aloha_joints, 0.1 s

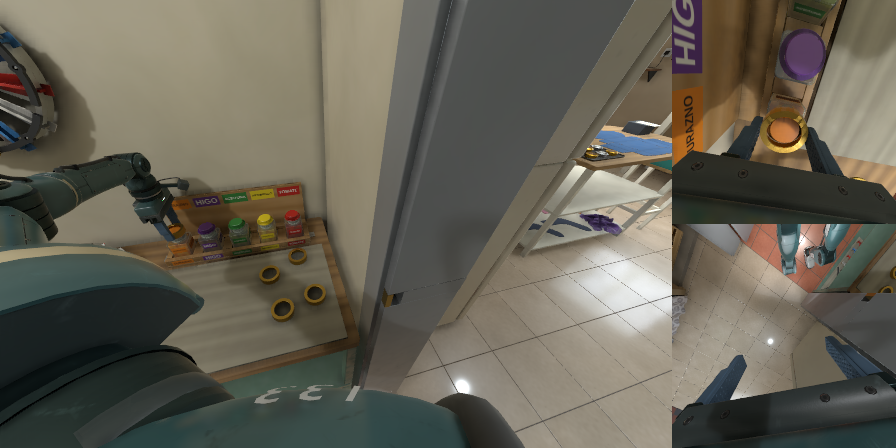R joints -21 134 55 105 136 -99 49, 348 -229 1291, 0 0 -100, 0 100 0, 110. L joints 56 84 -71 49 99 -77 95, 318 722 935, 1 -3 -100, -74 -68 1, 58. Torso joints 455. Base. Head 29 40. Camera 104 40 1392, 67 36 -64, 48 -88 0
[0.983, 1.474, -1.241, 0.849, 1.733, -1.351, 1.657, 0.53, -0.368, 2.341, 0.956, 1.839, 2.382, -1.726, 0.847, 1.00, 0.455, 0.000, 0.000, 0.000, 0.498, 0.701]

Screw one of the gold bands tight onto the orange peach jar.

[0.998, 1.487, -1.230, 0.866, 1.718, -1.372, 1.666, 0.44, -0.367, 2.339, 0.956, 1.840, 2.381, -1.726, 0.847, 1.00, 0.455, 0.000, 0.000, 0.000, 0.497, 0.701]
